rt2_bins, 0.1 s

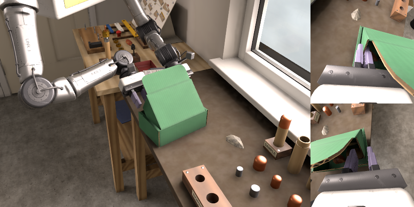R 453 -154 123, 76 -38 -53, -47 -88 -4, 26. L 553 11 111, 77 -35 -54, -40 -92 4, 2. Base. Camera 952 -883 738, -43 70 -58, 86 52 -1

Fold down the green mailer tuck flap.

0 120 124 131 132 128 129 183 128 128 128 128 128 128 246 128 128 128
